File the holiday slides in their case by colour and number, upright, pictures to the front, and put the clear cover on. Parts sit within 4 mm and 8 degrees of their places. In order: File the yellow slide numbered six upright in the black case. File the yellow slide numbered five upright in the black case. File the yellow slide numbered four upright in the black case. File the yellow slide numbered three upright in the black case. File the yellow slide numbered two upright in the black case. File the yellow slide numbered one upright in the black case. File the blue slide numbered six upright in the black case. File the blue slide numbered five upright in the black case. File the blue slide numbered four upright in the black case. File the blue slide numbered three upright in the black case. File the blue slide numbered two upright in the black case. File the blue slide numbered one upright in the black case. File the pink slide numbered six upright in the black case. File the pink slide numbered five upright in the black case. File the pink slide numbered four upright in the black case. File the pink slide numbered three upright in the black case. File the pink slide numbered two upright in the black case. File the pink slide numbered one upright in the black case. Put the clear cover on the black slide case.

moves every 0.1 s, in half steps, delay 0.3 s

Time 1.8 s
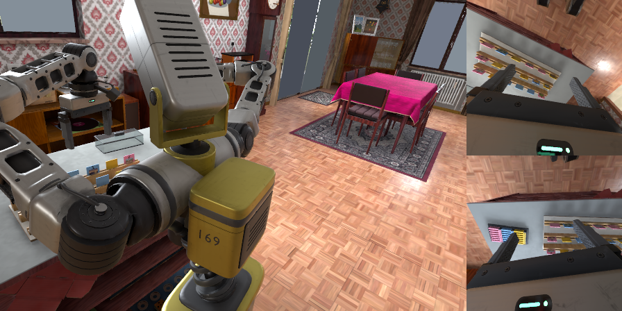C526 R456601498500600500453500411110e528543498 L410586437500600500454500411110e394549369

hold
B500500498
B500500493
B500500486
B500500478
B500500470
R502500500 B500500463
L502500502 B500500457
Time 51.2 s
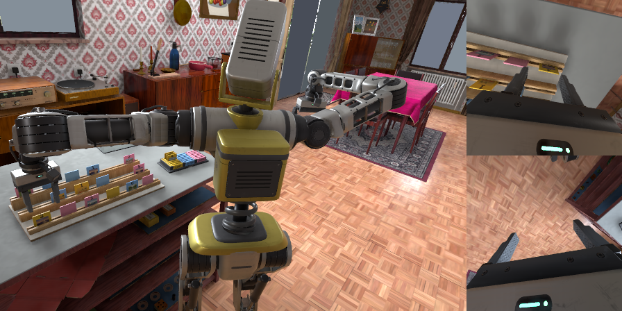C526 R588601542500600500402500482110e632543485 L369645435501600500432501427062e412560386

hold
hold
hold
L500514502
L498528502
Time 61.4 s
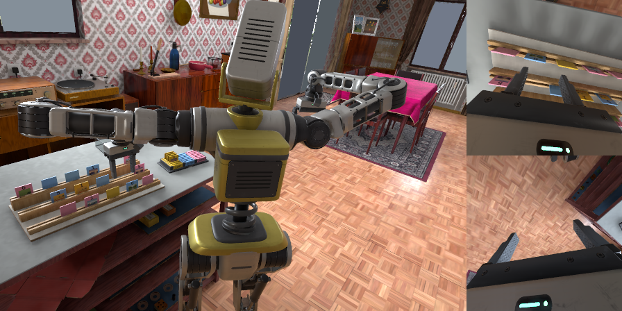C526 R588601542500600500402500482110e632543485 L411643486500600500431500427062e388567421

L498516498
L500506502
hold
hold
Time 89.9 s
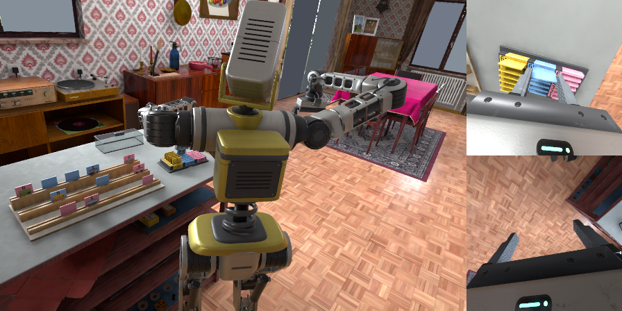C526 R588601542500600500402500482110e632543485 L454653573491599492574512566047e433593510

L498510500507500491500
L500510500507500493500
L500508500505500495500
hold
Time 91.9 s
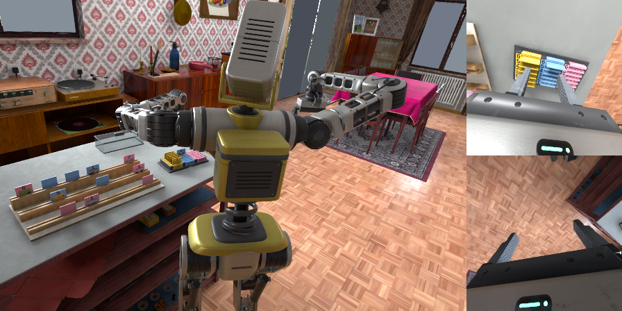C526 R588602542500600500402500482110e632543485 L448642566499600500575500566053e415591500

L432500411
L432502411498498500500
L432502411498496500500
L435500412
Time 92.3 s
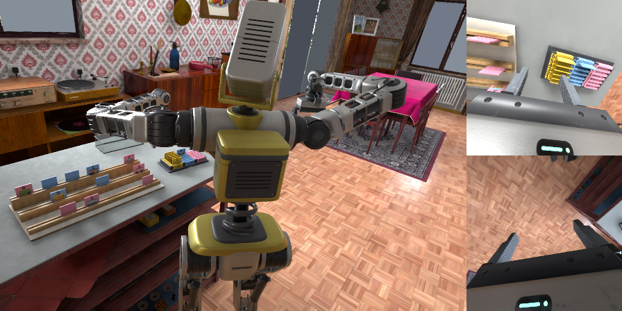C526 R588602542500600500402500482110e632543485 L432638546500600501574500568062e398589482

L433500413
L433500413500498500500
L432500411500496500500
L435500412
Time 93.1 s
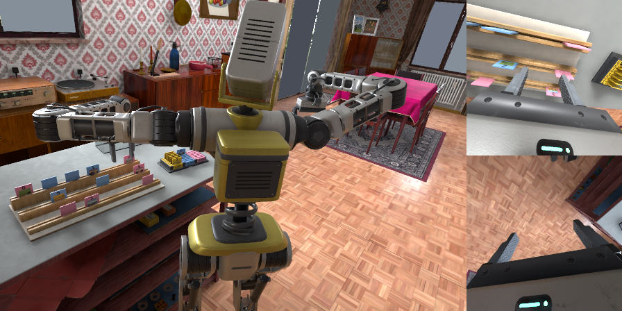C526 R588601542500600500402500482110e632543485 L405639510500600501571500570062e384577438

L433498413500496500500e531460423
L433500413
L433504413
L435508412498498500500
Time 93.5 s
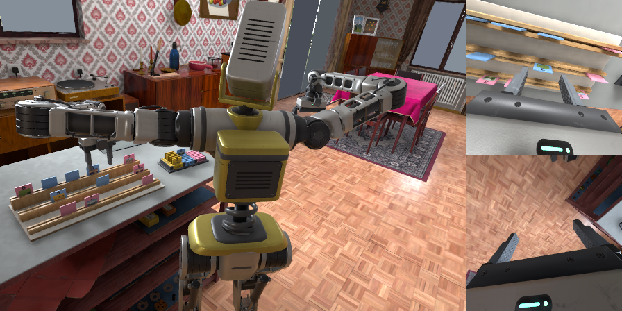C526 R588601542500600500402500482110e632543485 L389638489500600501570499571062e389565419

L440514422
L448522435
L468526458
L488524484
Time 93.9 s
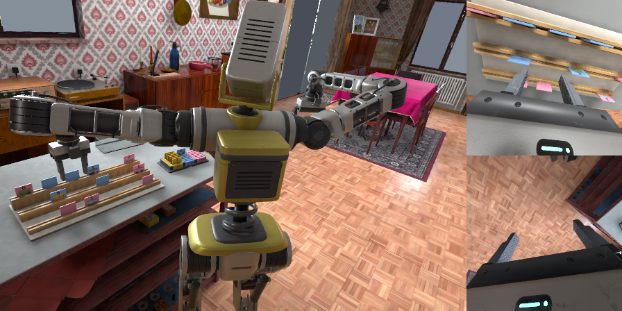C526 R588601542500600500402500482110e632543485 L374639470500600500569499573062e395559406

L498516498
L500508500
hold
hold
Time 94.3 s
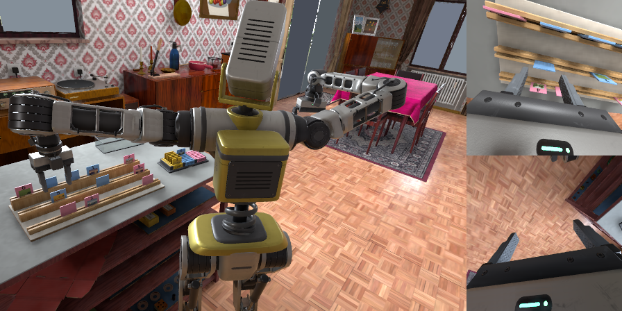C526 R588601542500600500402500482110e632543485 L367644461501600500568499573062e397557403

hold
L500514500
L500528500500498502500
L498532500
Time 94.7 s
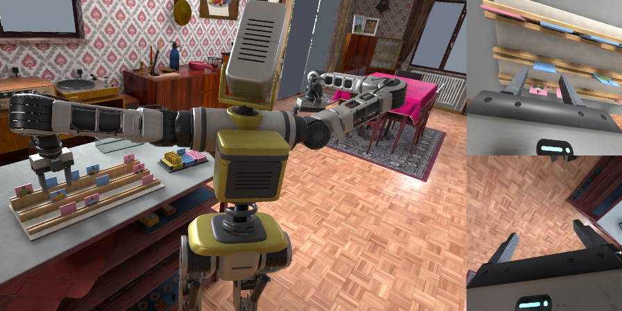C526 R588601542500600500402500482110e632543485 L367645461500600500568500573062e397558404

L500528500
L500516500
hold
hold
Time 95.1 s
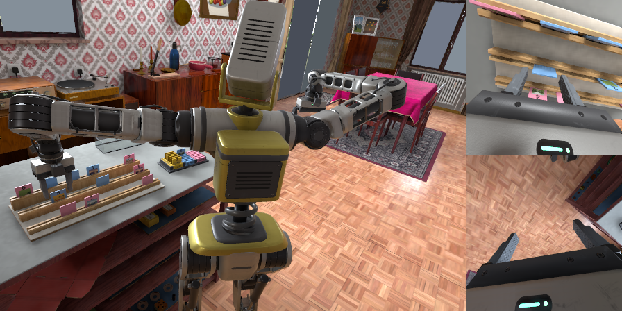C526 R588601542500600500402500482110e632543485 L367650461500600500568500574062e396559405

L500500500500500500482
hold
hold
hold
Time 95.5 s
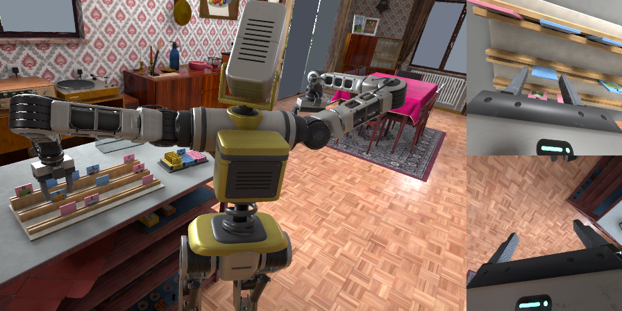C526 R588601542500600500402500482110e632543485 L367652461499600500568500574060e395559406

L500500500500500500495
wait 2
L500484500
L500466500
L503444504e513494480
L510430513
L527430534
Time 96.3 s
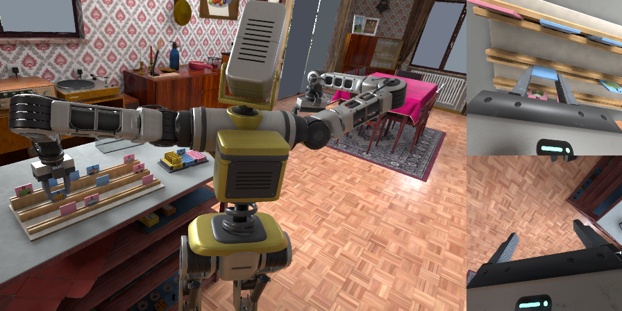C526 R587601542500600500402500482110e632543485 L367651461499600500568500574047e396559406

L549442558498502500500
L562460576
L566478581498502500500
L569492583498502502500
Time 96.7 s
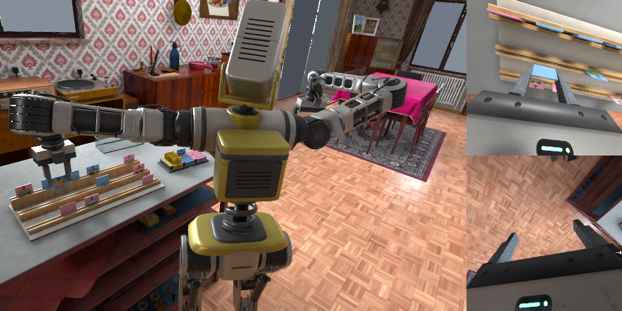C526 R588601542500600500402500482110e632543485 L369637464499600500568500574047e398557402

L569498585498504502500
L569500585
L569500585498502500500
L569500585498502502500
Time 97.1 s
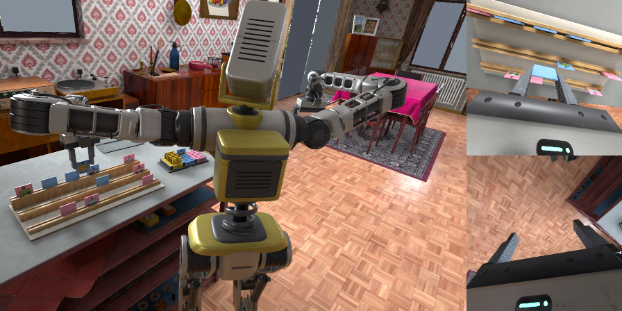C526 R588601542500600500402500482110e632543485 L383631481498600498569503572047e392560412

L569500585498502502500
L569500585498502502500
L569500585498502502500
L569500585498504502500e515544615
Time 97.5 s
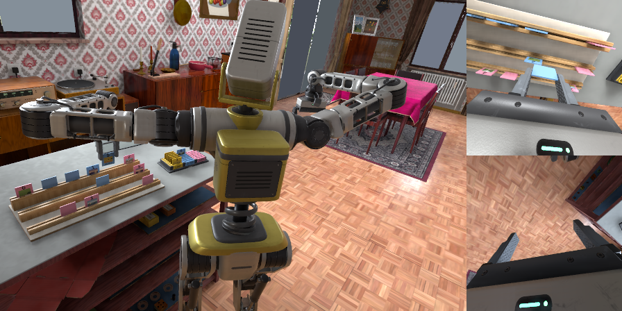C526 R588601542500600500402500482110e632543485 L398631499497600497570505571047e385572430

L569500585
L569500585498502502500
L569502583498502502500
L571500585498504502500e547508600
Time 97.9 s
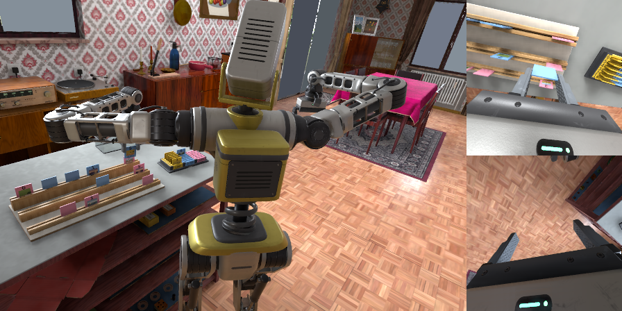C526 R587601542500600500402500482110e632543485 L412631515495600496571507570047e386584455

L571500585e552494595
L569500585500504502500e558482591
L569502583e565478588
L569504585500502502500e572482580
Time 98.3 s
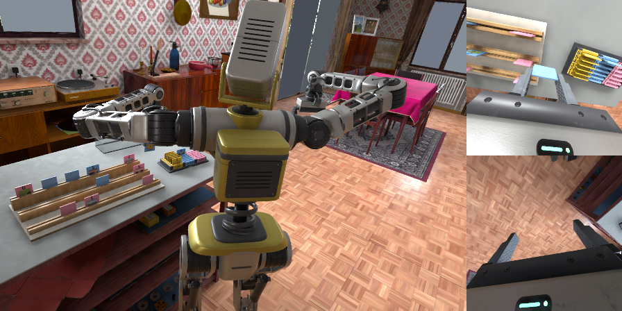C526 R587601542500600500402500482110e632543485 L428631535493600493573509568047e395589478

L567512583498502502500e581494573
L564526580
L559542570500502500500
L539552549
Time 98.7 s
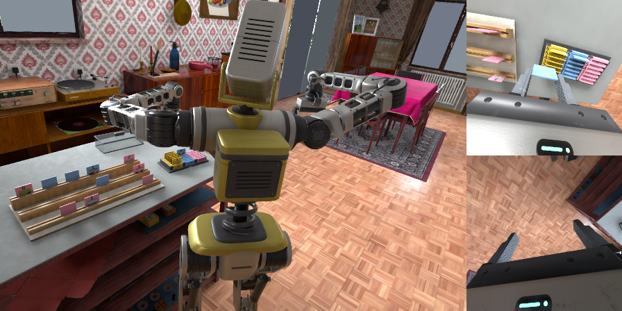C526 R588601542500600500402500482110e632543485 L442631551492599493574511567047e409585497

L520556527
L506550511
L502538502
L500530500
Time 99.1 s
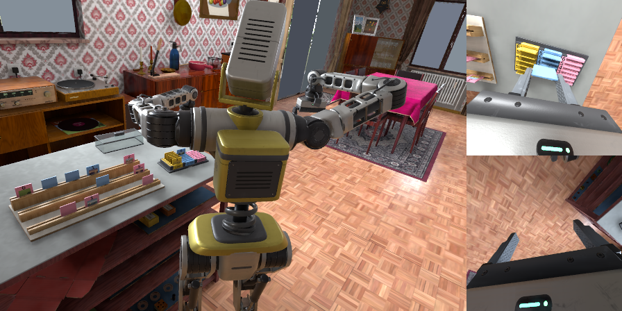C526 R588601542500600500402500482110e632543485 L456639568491599492574513566047e427586509

L500522500
L500514500
hold
hold
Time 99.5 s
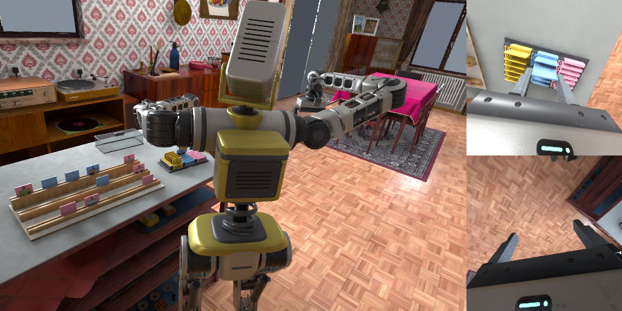C526 R588601542500600500402500482110e632543485 L457647569491599492574512566047e430590509

hold
L500502498
L500506498
L502510498
L504510501
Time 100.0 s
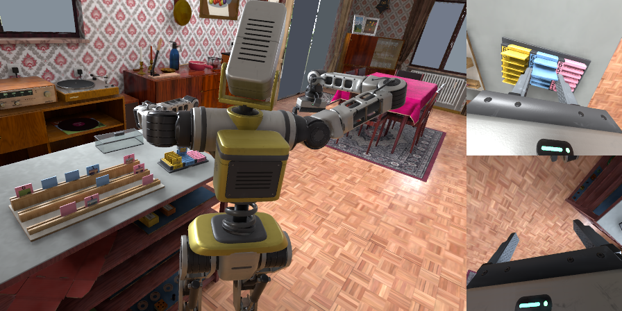C526 R588601542500600500402500482110e632543485 L457650569491599492575512566047e430591509

L504510501
L500512500
L500512500504500497500
L498510498505500495500
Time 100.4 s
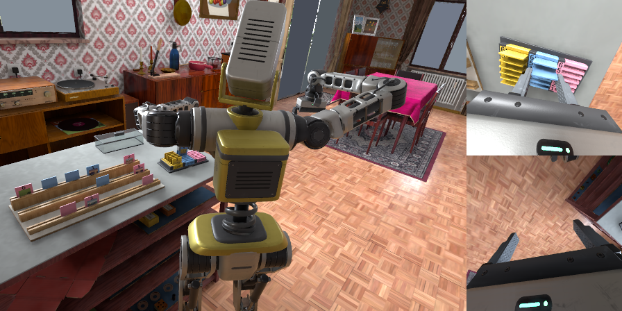C526 R588601542500600500402500482110e632543485 L457651569491599492574512566047e430592509

L498510498507500493500
L498510498507500491500
L498510498507500491500
L498510498507500493500
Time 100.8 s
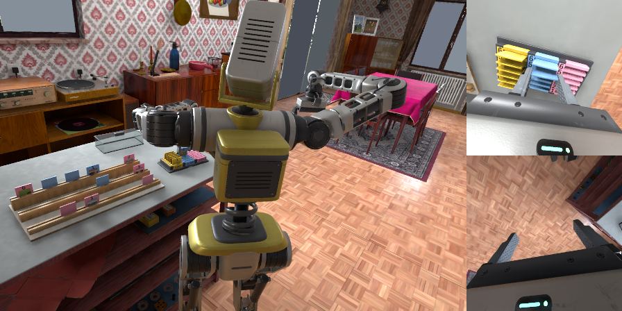C526 R588601542500600500402500482110e632543485 L457654569493600495575509566047e429594508

L498508500505500495500
L500504500
hold
hold
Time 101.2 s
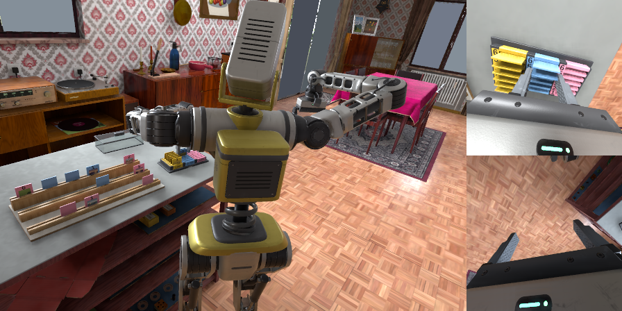C526 R588601542500600500402500482110e632543485 L456656568499600500575501566047e425596505

L500500500500500500510
L500500500500500500506
hold
L500490500
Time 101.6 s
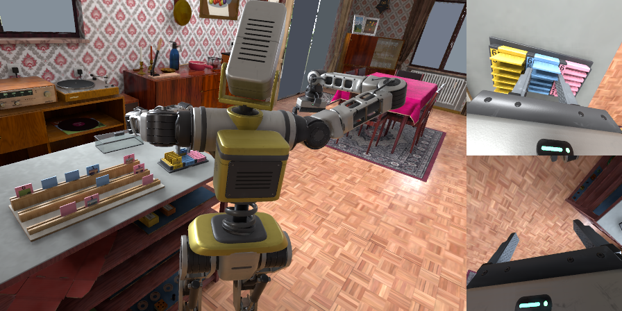C526 R588601542500600500402500482110e632543485 L456656568500600500575500566050e424596504

L498474500
L495456497
L491442491
L470440474e459470484
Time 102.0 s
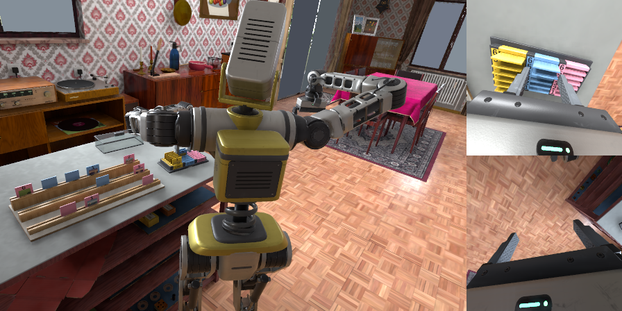C526 R588601542500600500402500482110e632543485 L456655568499600500575500566054e424596504

L449444455500498498500
L431458439
L423474432498496500509
L421488431
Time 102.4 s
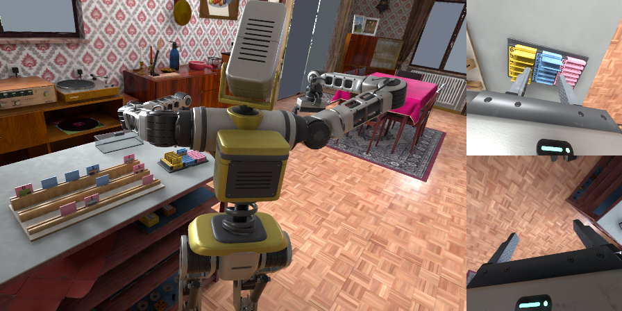C526 R588601542500600500402500482110e632543485 L453644566499600501575500566053e419591503

L421494431498498500500
L421496431500498500500
L421496431500496500500
L421498431
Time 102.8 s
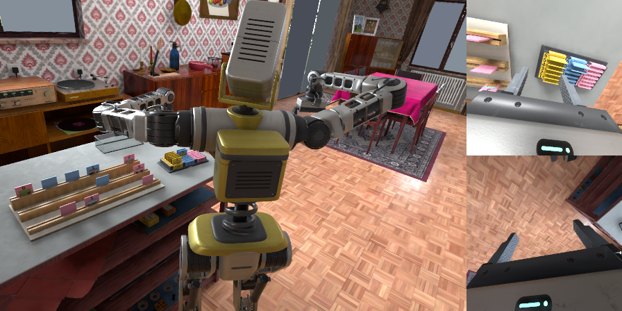C526 R588601542500600500402500482110e632543485 L437638552500600500573500568062e403589489

L421498431
L421498431498498500500
L421496431498496500500
L421496429
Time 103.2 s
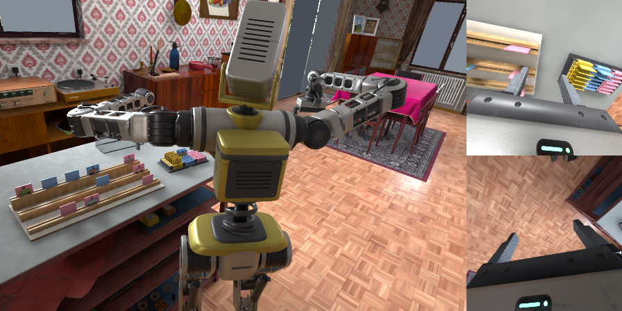C526 R588601542500600500402500482110e632543485 L418637535500600501572500569062e391587471

L421498431500498500500
L421498431500496500500
L421496431
L419496431500498500500
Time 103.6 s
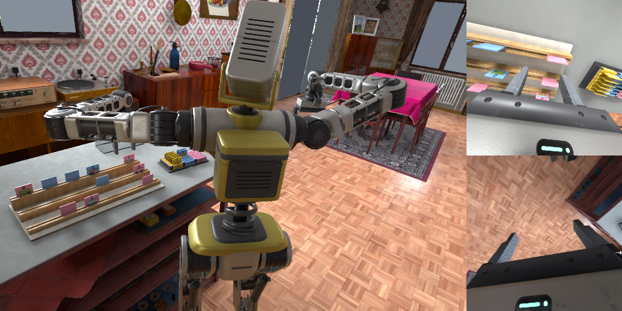C526 R588601542500600500402500482110e632543485 L403636522500600500571500571062e385582452

L421498431500498500500
L421502431500496500500
L421504431
L430512437
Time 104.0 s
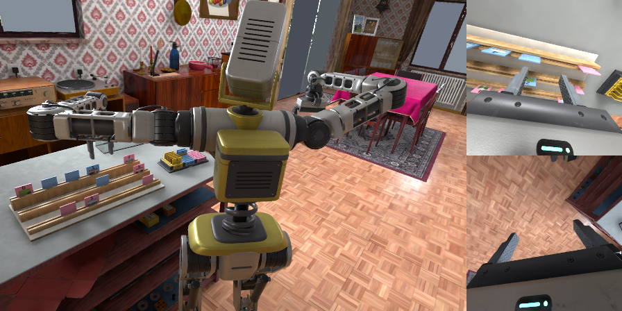C526 R588601542500600500402500482110e632543485 L384636505500600500569500572062e385575435

L442520448e506494473
L463524469
L484522488
L497516496
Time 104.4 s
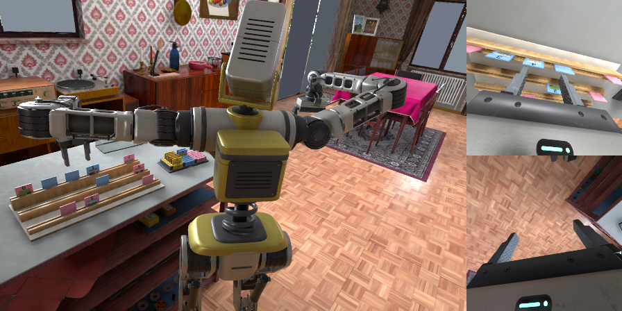C526 R588601542500600500402500482110e632543485 L368638491500600500568500573062e387569424

L502508500
hold
L500500502
hold
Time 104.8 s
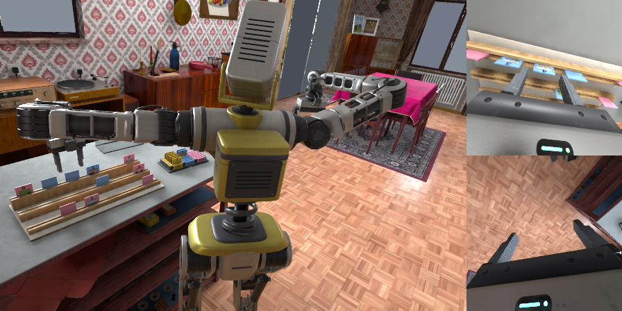C526 R588601542500600500402500482110e632543485 L365641489500600500568500573062e387569422

hold
L498508500
L498516502
L498524502498500500500
L498528500
